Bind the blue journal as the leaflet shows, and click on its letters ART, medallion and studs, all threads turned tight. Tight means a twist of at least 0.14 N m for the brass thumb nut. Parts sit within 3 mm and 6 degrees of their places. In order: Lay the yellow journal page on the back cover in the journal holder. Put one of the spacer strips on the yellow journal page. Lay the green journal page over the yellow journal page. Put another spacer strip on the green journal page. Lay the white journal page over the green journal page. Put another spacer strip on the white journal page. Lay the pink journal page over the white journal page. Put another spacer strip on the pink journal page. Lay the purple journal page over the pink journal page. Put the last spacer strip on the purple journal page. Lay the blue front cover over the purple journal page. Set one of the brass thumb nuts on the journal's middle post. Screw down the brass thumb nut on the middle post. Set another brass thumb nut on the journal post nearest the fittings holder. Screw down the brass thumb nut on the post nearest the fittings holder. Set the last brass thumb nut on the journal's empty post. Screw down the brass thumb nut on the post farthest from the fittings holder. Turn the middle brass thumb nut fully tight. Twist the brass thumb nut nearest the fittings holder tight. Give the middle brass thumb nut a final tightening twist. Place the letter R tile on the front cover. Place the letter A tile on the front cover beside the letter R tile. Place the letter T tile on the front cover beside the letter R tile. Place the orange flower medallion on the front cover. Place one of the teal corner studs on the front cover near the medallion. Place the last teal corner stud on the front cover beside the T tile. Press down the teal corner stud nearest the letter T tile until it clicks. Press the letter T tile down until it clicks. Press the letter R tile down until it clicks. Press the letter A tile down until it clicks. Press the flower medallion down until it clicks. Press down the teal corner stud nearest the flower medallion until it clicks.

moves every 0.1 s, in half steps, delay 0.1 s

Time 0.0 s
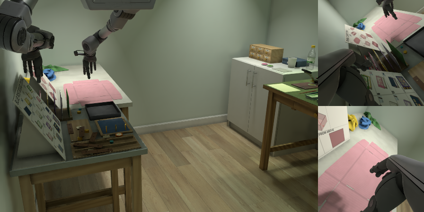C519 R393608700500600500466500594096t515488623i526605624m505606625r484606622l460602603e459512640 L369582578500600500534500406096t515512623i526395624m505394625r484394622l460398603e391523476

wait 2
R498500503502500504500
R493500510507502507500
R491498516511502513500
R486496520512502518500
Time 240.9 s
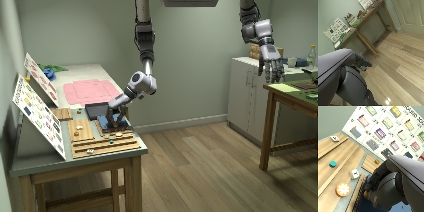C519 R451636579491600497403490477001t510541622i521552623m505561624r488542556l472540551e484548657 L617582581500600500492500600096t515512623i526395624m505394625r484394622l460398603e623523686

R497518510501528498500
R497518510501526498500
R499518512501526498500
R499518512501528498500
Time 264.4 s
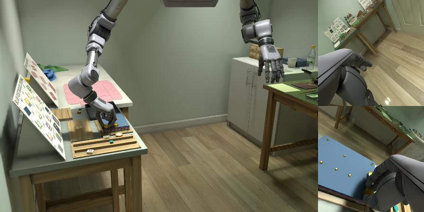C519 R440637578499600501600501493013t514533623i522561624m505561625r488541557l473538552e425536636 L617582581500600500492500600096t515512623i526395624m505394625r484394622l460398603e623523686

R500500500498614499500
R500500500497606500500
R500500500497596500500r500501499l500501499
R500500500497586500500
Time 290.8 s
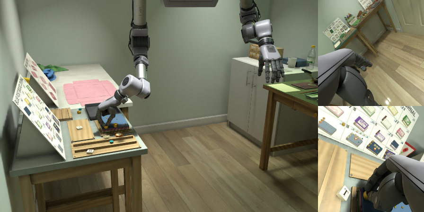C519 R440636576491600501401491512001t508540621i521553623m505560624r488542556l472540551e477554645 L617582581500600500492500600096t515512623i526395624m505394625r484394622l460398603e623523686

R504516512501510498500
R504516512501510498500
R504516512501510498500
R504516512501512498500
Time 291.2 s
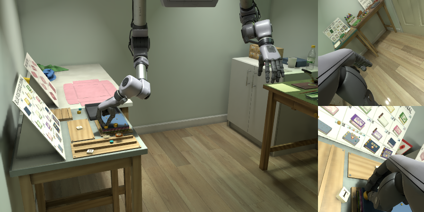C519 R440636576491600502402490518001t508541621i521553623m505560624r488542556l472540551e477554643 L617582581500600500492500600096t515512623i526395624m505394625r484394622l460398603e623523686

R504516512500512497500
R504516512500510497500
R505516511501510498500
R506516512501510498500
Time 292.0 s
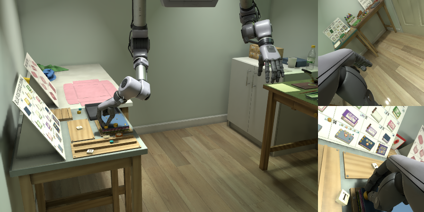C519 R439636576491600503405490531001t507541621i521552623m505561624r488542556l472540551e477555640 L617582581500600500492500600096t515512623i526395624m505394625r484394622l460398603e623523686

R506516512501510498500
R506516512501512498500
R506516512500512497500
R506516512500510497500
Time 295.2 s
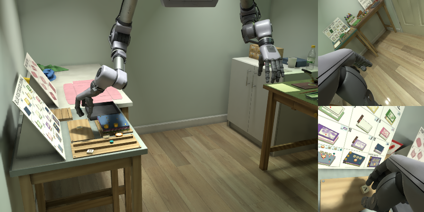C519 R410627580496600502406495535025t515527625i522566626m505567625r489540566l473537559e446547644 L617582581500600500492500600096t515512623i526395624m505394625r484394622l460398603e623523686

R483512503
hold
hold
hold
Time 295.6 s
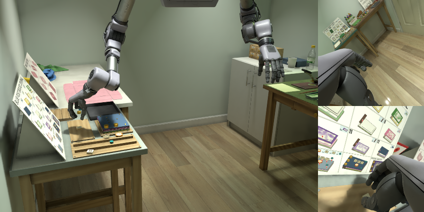C519 R408628580496600501406496534025t515527625i522566626m505567625r489540566l473537559e445546644 L617581581500600500492500600096t515512623i526395624m505394625r484394622l460398603e623523686

B499501499
B493506490
B483516475
B472527458
B465534448
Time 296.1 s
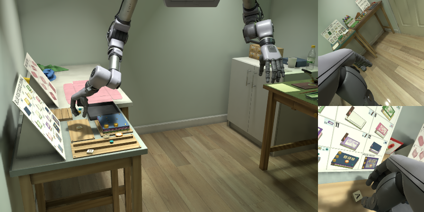C519 R411628601496600502409496542025t515527625i522566626m505567625r489540566l473537559e452546658 L620582583500600500501500600096t515512623i526395624m505394625r484394622l460398603e633523687

B462536443
B464535446
B470529456
B480520470
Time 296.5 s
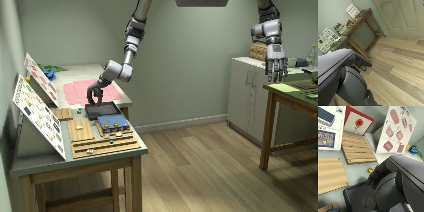C519 R422629635497600502417496555025t515527625i522566626m505567625r489540566l473537559e471546687 L626581586500600500516500599096t515512623i526395624m505394625r484394622l460398603e654523687

B492508486
hold
hold
hold
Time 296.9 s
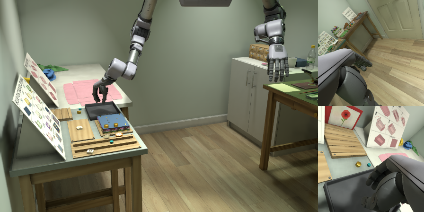C519 R423628637496600502417496556025t515527625i522566626m505567625r489540566l473537559e475546690 L626582586500600500517500599096t515512623i526395624m505394625r484394622l460398603e658523686

hold
hold
R470500511498496499500t500499500i500501500m500501500
R439502523498490499500
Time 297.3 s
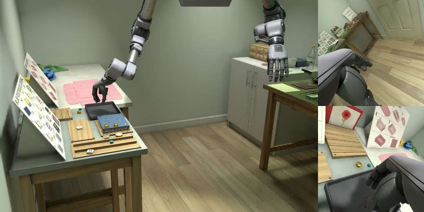C519 R418629639497600501416497554025t515527625i522567626m505567625r489540566l473537559e473545691 L626581586500600500517500599096t515512623i526395624m505394625r484394622l460398603e658523686

R411510535498486499500
R402526538498484496500
R400540537496484495500
R408546533497486498500
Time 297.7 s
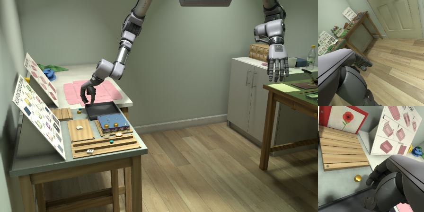C519 R397635647500600500410500544026t515526625i522567626m505568625r489540566l473537559e460539691 L625582586500600500517500599096t515512623i526395624m505394625r484394622l460398603e658523686

R446538521
R483522507
R502510501
hold
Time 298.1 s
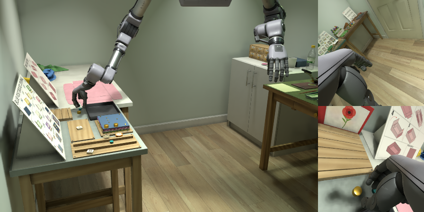C519 R393640649500600499410500543026t515526625i522567626m505568625r489540566l473537559e459541686 L626582586500600500517500599096t515512623i526395624m505394625r484394622l460398603e658523686

R501502498500498500500
hold
R500500500
hold
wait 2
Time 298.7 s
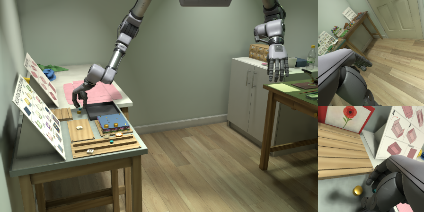C519 R393640648500600499409500542026t515526625i522567626m505568625r489540566l473537559e459541686 L626582586500600500517500599096t515512623i526395624m505394625r484394622l460398603e658523686

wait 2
R496502495
R494506491
R492508487500502500500
R492510484
R493512485502500501500
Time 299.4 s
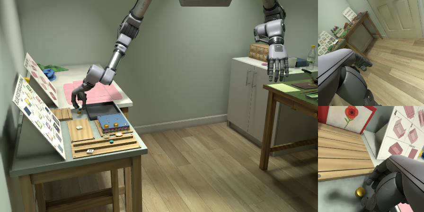C519 R392641646500600499410500543026t515526625i522567626m505568625r489540566l473537559e459543682 L626582586500600500517500599096t515512623i526395624m505394625r484394622l460398603e658523686

R495514489
R498516496
R498514499
R500510500
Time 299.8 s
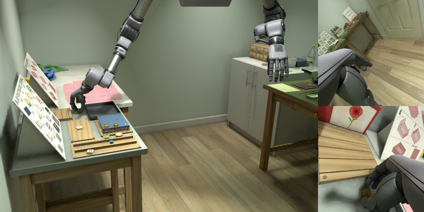C519 R391644645499600500409499542026t515526625i522567626m505568625r489540566l473537559e461545678 L626582586500600500517500599096t515512623i526395624m505394625r484394622l460398603e658523686

R500508500
hold
hold
hold
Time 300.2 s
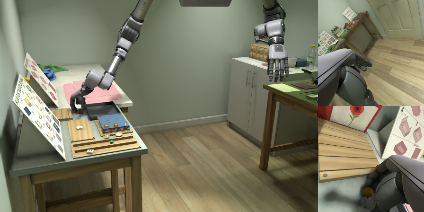C519 R391646645499600500409499542026t515526625i522567626m505568625r489540566l473537559e461546677 L626582586500600500517500599096t515512623i526395624m505394625r484394622l460398603e658523686

Rt500505500i500495500m500496500
Rt500506500i499494500m500495500
Rt500506500i499494500m500495500
Rt500506500i499493500m500495500
Rt500501500i500498500m500495500
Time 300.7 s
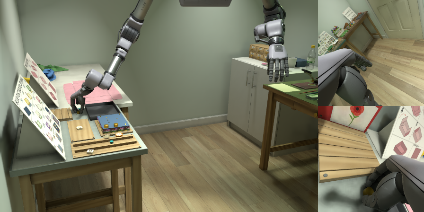C519 R391645645499600500409499542015t515531625i522561626m505562626r489540566l473537559e461546677 L626582586500600500517500599096t515512623i526395624m505394625r484394622l460398603e658523686

Rt500503499i500497499m500499500
Rt501509497i500496498m500498498r500500499l500500499
Rt501512496i500495498m500497498r500500497l500500497
hold
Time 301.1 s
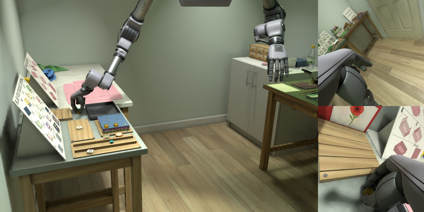C519 R391645645499600500409499542014t515532625i522561626m505562625r489540565l473537559e461546677 L626582586500600500517500599096t515512623i526395624m505394625r484394622l460398603e658523686

Ri499494498m500495498r500500497l500500497
Ri499493498r500500497l500500498
Rl500500498
Rr500500497l500501498
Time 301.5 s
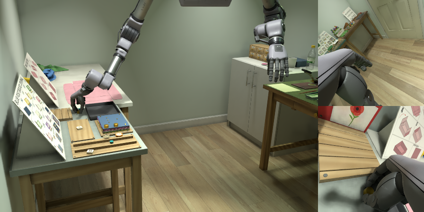C519 R391645645499600500409499542013t515533624i522560626m505561625r489540561l473537555e461546677 L626582586500600500517500599096t515512623i526395624m505394625r484394622l460398603e658523686

R500498500
R500494500r500501497l500501498
R500490500l500501498
R500488500r500501498
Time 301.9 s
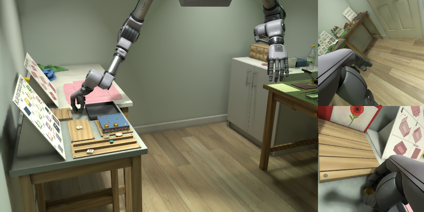C519 R391645644499600500409499542013t515533624i522560626m505561625r488541558l473539553e461545678 L626582586500600500517500599096t515512623i526395624m505394625r484394622l460398603e658523686

R503486500t501511497r500501499l500501499
R503484500r500501499l500501499
R507482490509490494500
R519478477524472483500
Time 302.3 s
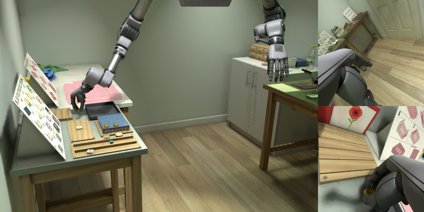C519 R391642644500600501409499542013t515533624i522560626m505561625r488542556l472540551e460543681 L626582586500600500517500599096t515512623i526395624m505394625r484394622l460398603e658523686

R529474462533458474500
R535474461538454471500
R535478464538454471500
R537482462536452469500
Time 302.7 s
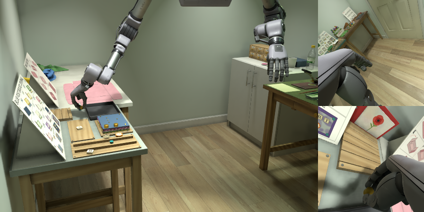C519 R398636638513595528401510514013t515533624i522560626m505561625r488542556l472540551e458544677 L626582586500600500517500599096t515512623i526395624m505394625r484394622l460398603e658523686

R535484461534452470500
R535486464533452467500
R535488464532452466500
R537488465530450465500
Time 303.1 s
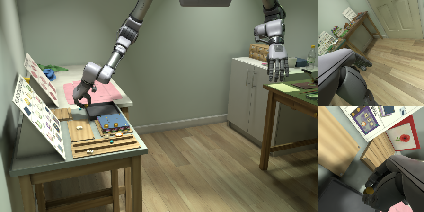C519 R406632631519580556407533484013t515533624i522560626m505561625r488542556l472540551e460548668 L626582586500600500517500599096t515512623i526395624m505394625r484394622l460398603e657523686

R536490467527450465500
R536492467525450464500
R537494465525450464500
R539494466524450463500
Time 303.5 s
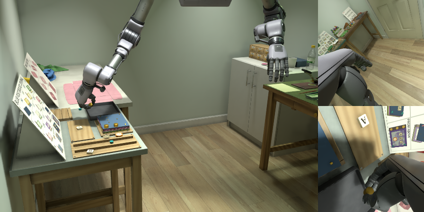C519 R415629624511560579434564460013t515533624i522560626m505561625r488542556l472540551e464551658 L626582586500600500517500599096t515512623i526395624m505394625r484394622l460398603e657523686

R538494468522450462500
R538494471519448462500
R538494471517448463500
R537496472518450461500
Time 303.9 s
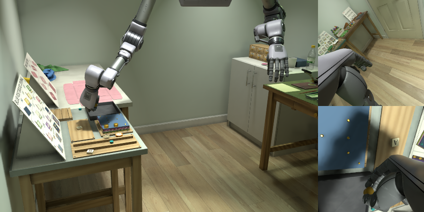C519 R422628618496548587467582453013t515533624i522560626m505561625r488542556l472540551e469553650 L626582586500600500517500599096t515512623i526395624m505394625r484394622l460398603e657523686

R538496471516450460500
R538496471513448460500
R537496475512448462500
R537496475511448461500
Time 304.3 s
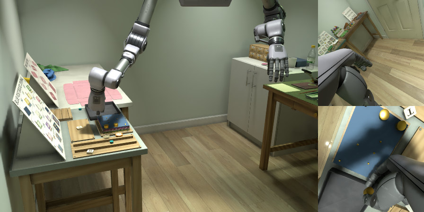C519 R429626612474542587510591459013t515533624i522560626m505561625r488542556l472540551e474554642 L626582586500600500517500599096t515512623i526395624m505394625r484394622l460398603e657523686

R536496474509450460500
R536496474508448457500
R535496475507448459500
R535496478505450459500
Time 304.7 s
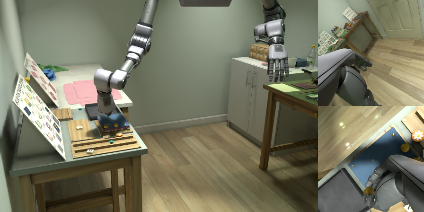C519 R436626606456548576551583477013t515533624i522560626m505561625r488542556l472540551e479555637 L626582586500600500517500599096t515512623i526395624m505394625r484394622l460398603e658523686

R534498480503450461500
R532498479502450460500
R532498476502450460500
R531498478501450461500
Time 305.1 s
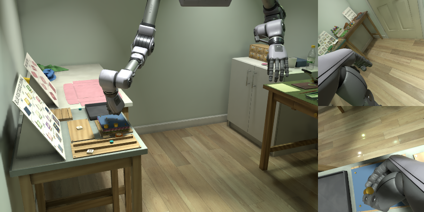C519 R444626600446564555579560508013t515533624i522560626m505561625r488542556l472540551e483555635 L626582586500600500517500599096t515512623i526395624m505394625r484394622l460398603e658523686

R529500479499450460500
R528502481497448459500
R528502478496448458500
R528502478496450458500
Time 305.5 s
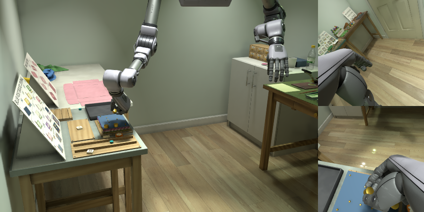C519 R450627595450579536585538536013t515533624i522560626m505561625r488542556l472540551e486556633 L626582586500600500517500599096t515512623i526395624m505394625r484394622l460398603e658523686

R525504479495452459500
R528506478493450458500
R528508478491448457500
R525510479490450459500
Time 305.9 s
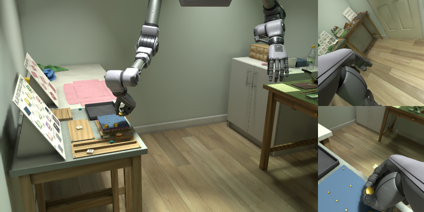C519 R458628589471595513571513569013t515533624i522560626m505561625r488542556l472540551e488555630 L626582586500600500517500599096t515512623i526395624m505394625r484394622l460398603e658523686

R522512479490450459500
R523512477490450459500
R519512479493460465500
R510512490496478482500
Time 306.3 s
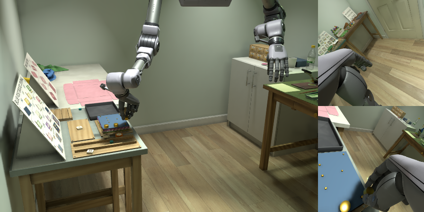C519 R464631584497600501546501589013t515533624i522560626m505561625r488542556l472540551e488554625 L626582586500600500517500599096t515512623i526395624m505394625r484394622l460398603e658523686

R502510497497492493500
hold
hold
hold
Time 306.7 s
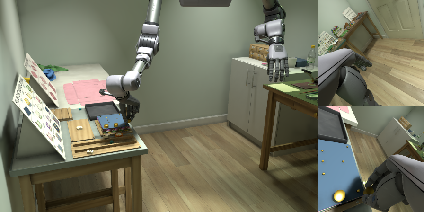C519 R464633583500600500542500591013t515533624i522560626m505561625r488542556l472540551e488554624 L626582586500600500517500599096t515512623i526395624m505394625r484394622l460398603e658523686

hold
R495502504t501513496i499491497m500493497r500501500
R488504506t501514496
R481508509503500500500
R481508509m500493497
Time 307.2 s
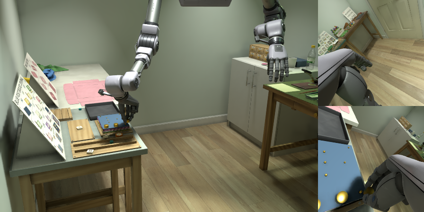C519 R462634585500600501542499591012t515533624i522560625m505561625r488543556l472540551e486553624 L626582586500600500517500599096t515512623i526395624m505394625r484394622l460398603e658523686

R487506505
R495508504
R500508500
R500506500
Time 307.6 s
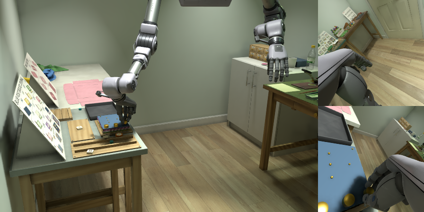C519 R460635585500600501542499591012t515533624i522560625m505561625r488543556l472540551e485553623 L626582586500600500517500599096t515512623i526395624m505394625r484394622l460398603e658523686

R500506500
R500506500
Rt502512497i499493498m500494498r500500499
R500500500t501510497i500494498m500495498
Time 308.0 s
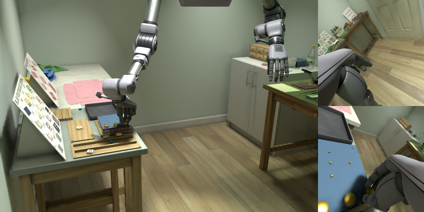C519 R460636585500600501542499591013t515533624i522560625m505561625r488543556l472540551e485552622 L626582586500600500517500599096t515512623i526395624m505394625r484394622l460398603e658523686

hold
hold
R500502500501528498500
R502504501500560497500
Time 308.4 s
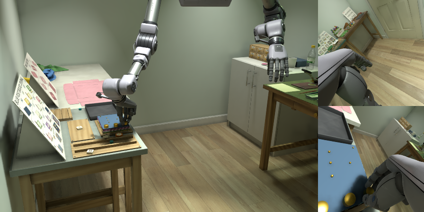C519 R460637585501600501555498583013t515532624i522560625m505561625r488543555l472540551e484552623 L626581586500600500517500599096t515512623i526395624m505394625r484394622l460398603e658523686

R499502502498588499500t502512497
R500502503500604500500t502513497i499493498m500494498
R500500503500614500500t502514496i499492498
R502500501498618499500m500493497
